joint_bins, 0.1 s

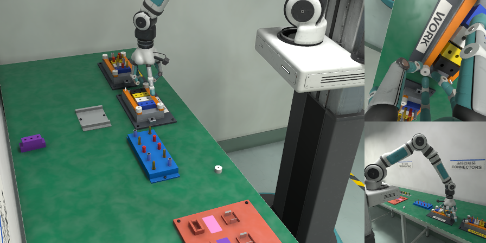R joints 35 50 98 0 31 -19, 502 -315 70, 0 0 -100, 96 -29 0, 28, tips 0 -22 146, 112 -36 130, 13 18 146, -13 18 146, -112 -37 129. Torso joints 783. Base. Camera 797 1233 884, -23 -81 -53, -97 26 3

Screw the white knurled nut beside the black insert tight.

128 129 128 128 128 117 45 128 128 128 128 128 128 128 128 128 128 128 128 128 128 128 128 128 128 128
